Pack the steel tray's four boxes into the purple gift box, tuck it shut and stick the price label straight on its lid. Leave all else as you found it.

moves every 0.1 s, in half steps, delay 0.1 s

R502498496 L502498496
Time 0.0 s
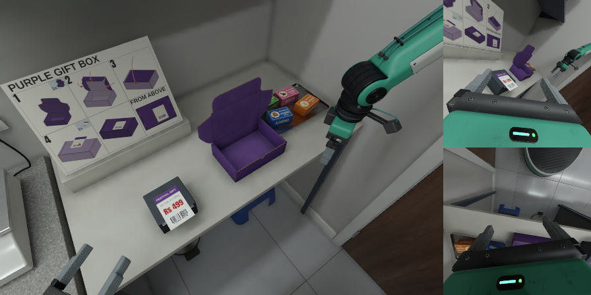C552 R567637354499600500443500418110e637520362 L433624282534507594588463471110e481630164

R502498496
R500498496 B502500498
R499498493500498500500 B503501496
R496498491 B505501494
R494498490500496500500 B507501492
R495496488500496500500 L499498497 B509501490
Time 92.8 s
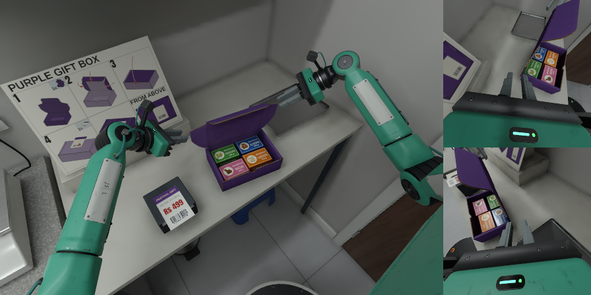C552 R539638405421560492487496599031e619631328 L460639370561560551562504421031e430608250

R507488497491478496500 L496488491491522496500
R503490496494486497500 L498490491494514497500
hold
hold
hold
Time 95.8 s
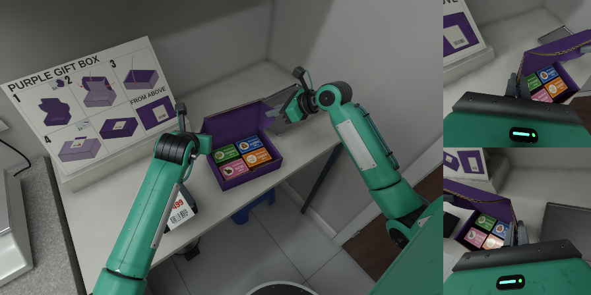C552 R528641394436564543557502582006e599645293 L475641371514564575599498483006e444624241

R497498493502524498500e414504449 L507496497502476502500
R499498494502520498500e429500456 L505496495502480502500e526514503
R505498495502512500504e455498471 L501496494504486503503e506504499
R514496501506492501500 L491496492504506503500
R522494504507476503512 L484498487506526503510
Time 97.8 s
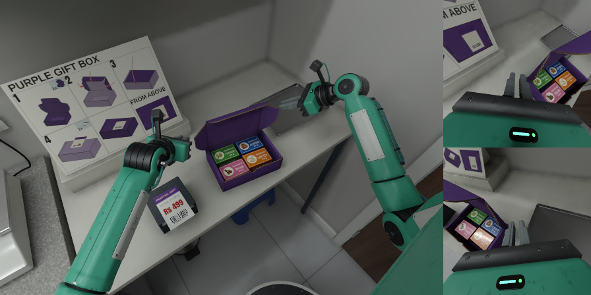C552 R539640401431560541550498587009e599645294 L463641368518560578597501476010e434619235

R486496457502518502500 L537496479504480501500
R488498455502502500500 L539496475502490500500
R487498463502486500500 L540500481500504500500
R486500475500474498500 L532500492500520502500
R487500483498468498500e539496540 L525502497500532502500
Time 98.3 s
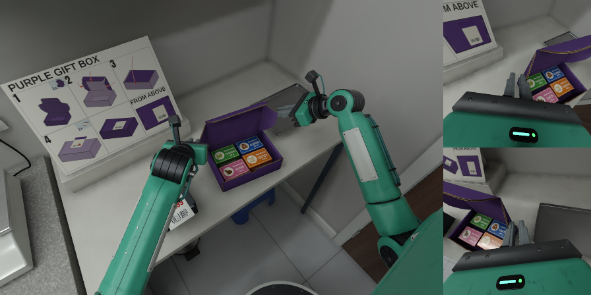C552 R535640392432558545553497584009e598646287 L472641364512559580599502484010e439624233

R484500487500464500500 L520500500500536500500
R482500488500464500500 L520500502498538500500e451450523
R481498490500464498500 L522500504498538502500e456448530
R480498490500464498500 L521500508500538502500
R473498491500462500500 L522500510500538502500
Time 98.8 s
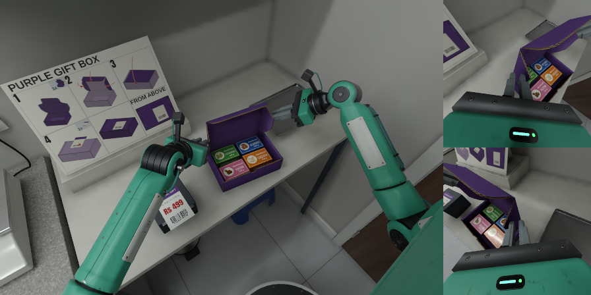C552 R530640390423560522525496597009e606644299 L477641365535560572589504454010e428613238

R471498492500464500500 L524498515500536502500
R477498502500474498500 L517496518498528500500
R486498510500484498516 L505496515500520500513
R495498515500490500500 L495498513500514500500
R497498518500490500531 L489498514500510500532
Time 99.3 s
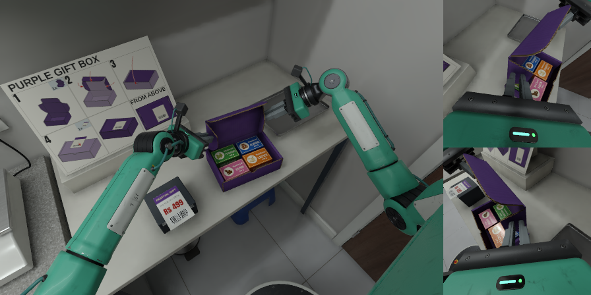C552 R525640390420560503501496600023e606641310 L480641369552560561574504433010e427607247

R495498513500484500500 L489498514500514502500
R492498509502478498507 L494498511500520502540
R493500503500472498500 L500500508500528502500
R494498499500468498486 L507498503500534502512
R496498491502468500500 L513498494502534502500
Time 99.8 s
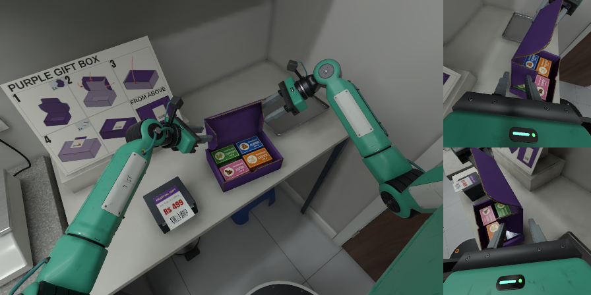C552 R524640393422561488482496598049e606637322 L478641373562561550560504420049e430604254

R499498484504472501500 L512498488502528502500
R499498484504484501500 L510498488502516500500
L503496493502506500500
L501498494
hold
